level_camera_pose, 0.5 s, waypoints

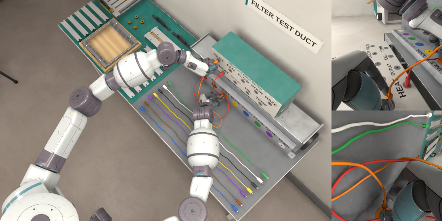R 123 1427 687, 77 45 45, -62 39 68, 1, tips 21 44 152, 24 73 154, 9 56 78. L 88 1202 762, 68 52 52, -61 1 79, 1, tips 22 -43 153, 24 -73 154, 9 -56 78. Base. Camera 1479, -11 91 40, 99 12 0
R531857422577545545438539568001t500500500i500500500m500500500 L522800440568552552439501579001t500500500i500500500m500500500 B500500500

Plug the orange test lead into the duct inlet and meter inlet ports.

R532857423578545544439539569000t504530488i505470487m500500501 L523801441566552554437501577000t503470488i506530487m500500501
